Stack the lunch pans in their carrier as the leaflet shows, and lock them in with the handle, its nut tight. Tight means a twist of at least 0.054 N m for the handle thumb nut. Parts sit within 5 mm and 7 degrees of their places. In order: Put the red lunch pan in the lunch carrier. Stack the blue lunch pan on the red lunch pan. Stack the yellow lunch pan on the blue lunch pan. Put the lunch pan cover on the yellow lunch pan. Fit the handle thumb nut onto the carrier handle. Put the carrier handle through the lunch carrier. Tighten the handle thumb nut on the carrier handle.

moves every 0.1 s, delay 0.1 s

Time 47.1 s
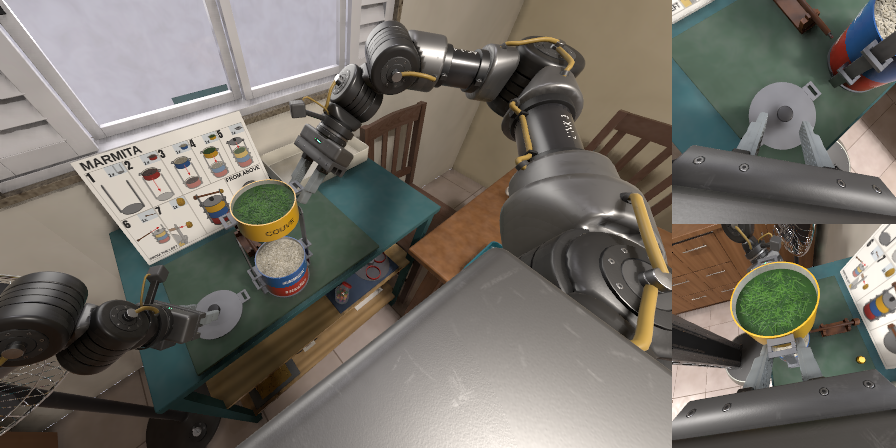C549 R482587344446573458438500579032e582539363 L429638305512587548597500477045e368583242

hold
hold
R500505500
R500510499
R500513499
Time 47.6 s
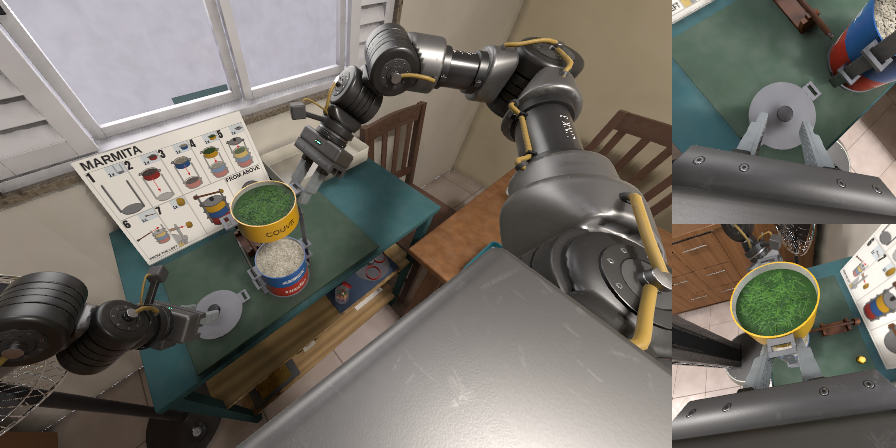C549 R482589344446573458438500579032e582540363 L429638305512587548597500477045e368583243

R500513500
R501513500499499501500
R500513499
R500513499
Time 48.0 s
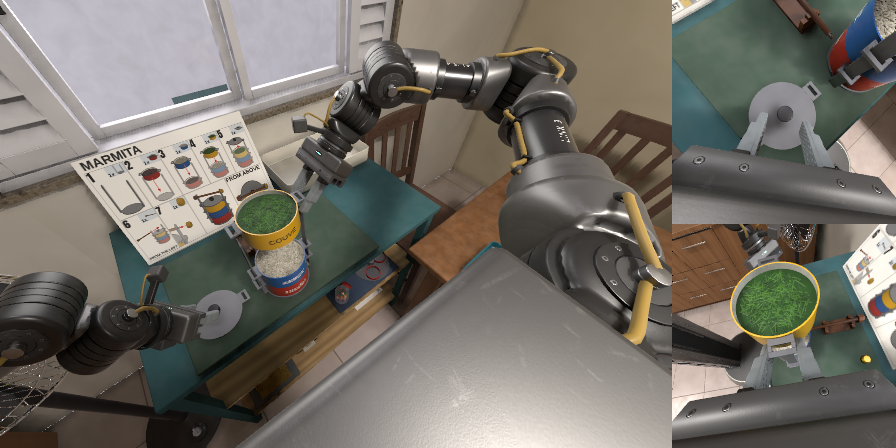C549 R482594344446573457438500578032e582543363 L429638305512587548597500477045e368583243

R500513499
R500514500
R500516500
R500518499
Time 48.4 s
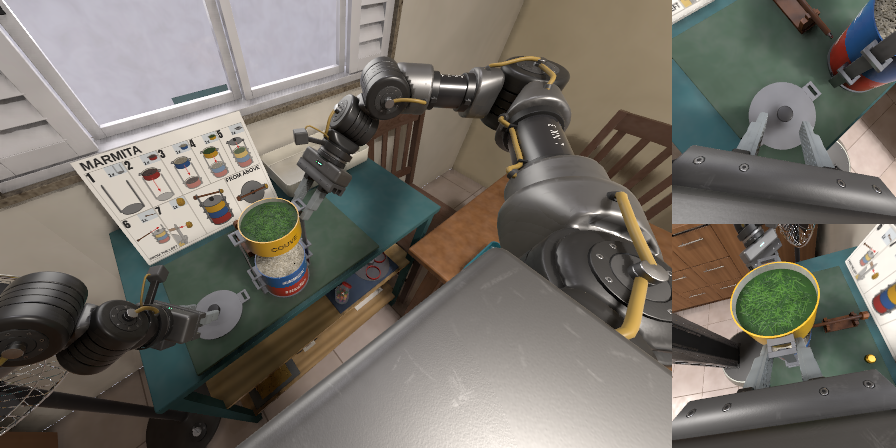C549 R482601344446573457438500578032e582546363 L429638305512587548597500477045e368583243

R500520499
R501528499
R500534500
R500531500
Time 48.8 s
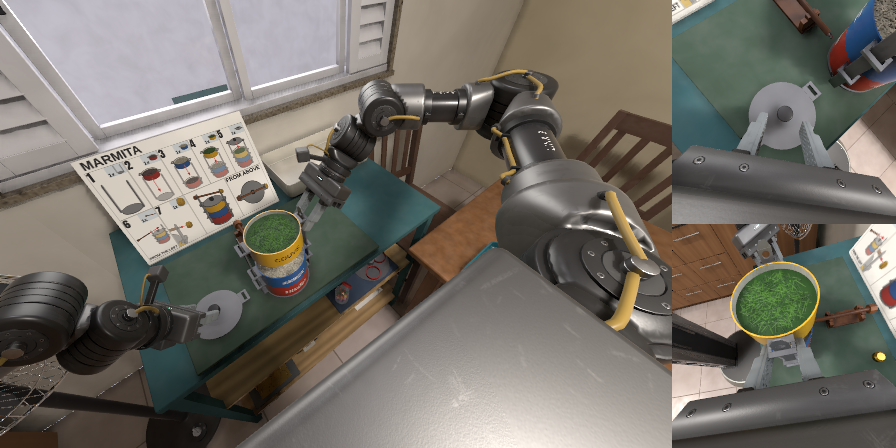C549 R482612344446573457438500578032e581552364 L429638305512587548597500477045e368583243

R500524500e497509502
R500516499
R500512499501500500513
R500507499
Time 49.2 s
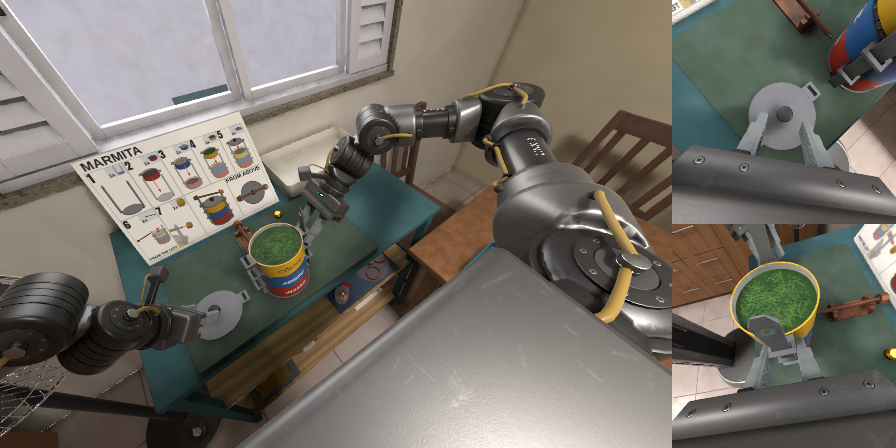C549 R482621344447573458438500578034e580555364 L429638305512587548597500477045e368584242

hold
hold
hold
hold
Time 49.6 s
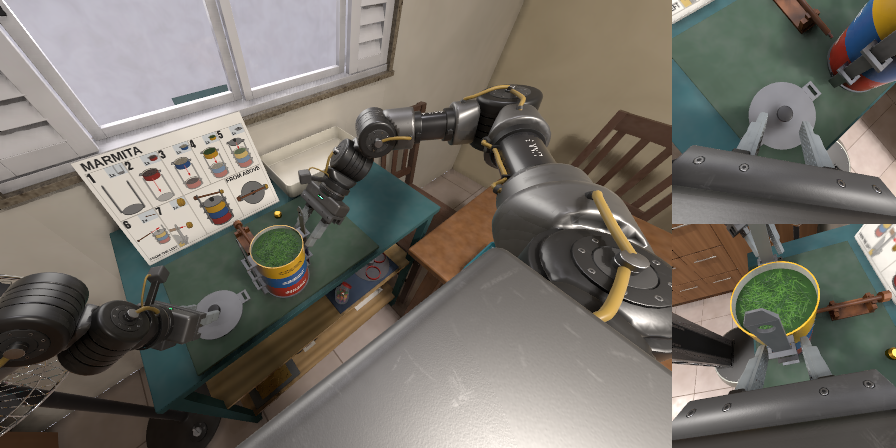C549 R482621344446573458438499578045e580556364 L429638305512587548597500477045e368584242

R504490503 L501506503e500499501
R508480506 L503512507e501498503
R512471509 L503513509e501499503
R513469510 L503511507e501501502
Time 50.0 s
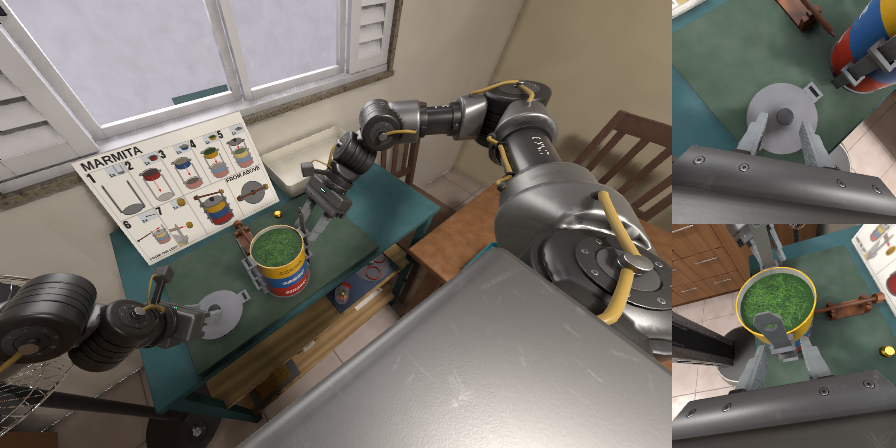C549 R484615346446573458438499578045e583552363 L430642307512587548597500477045e369583243

R512473508 L502511506e501501502
R508479506 L501510505e501501501
R504488503 L500506504e500501500
L500503501e500501500
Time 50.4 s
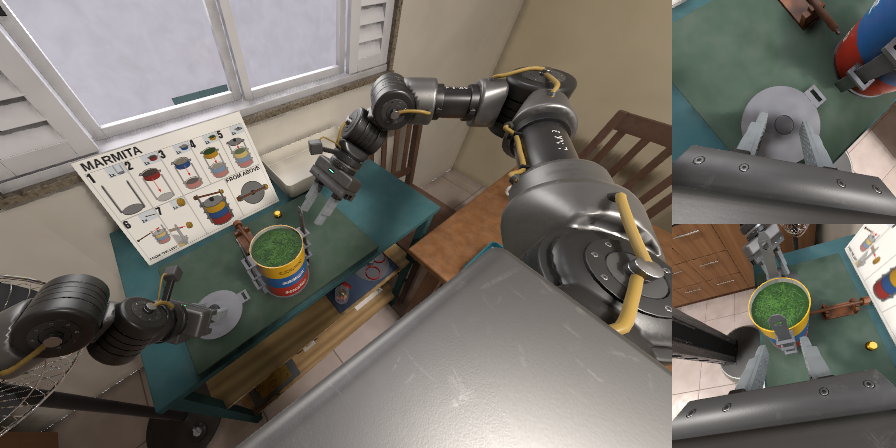C549 R488606349446573458438499578045e587548362 L431645309512587548597500476045e369583244

R500499500
L500499500501500500460
L500499500500500500460
L500500499500500500460
